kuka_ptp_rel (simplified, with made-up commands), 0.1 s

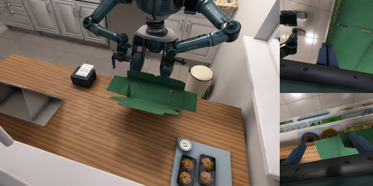R joints 36 40 -67 119 -137 92 -113, 354 -140 855, 12 1 -99, -2 100 1, 110. L joints 80 43 -110 114 70 -69 -14, 373 161 872, 2 0 -100, 100 -1 2, 2. Torso joints 469. Base. Camera 1184 208 1621, -64 -17 -75, -29 96 3

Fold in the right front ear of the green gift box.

R: PTP_REL {A1 1.65, A2 -2.25, A3 0.05, A4 -3.56, A5 1.26, A6 0.40, A7 -1.28}
L: PTP_REL {A1 -0.01, A2 0.04, A3 0.00, A4 -0.05, A5 0.04, A6 0.04, A7 -0.10}
L: GRIP(0.0)
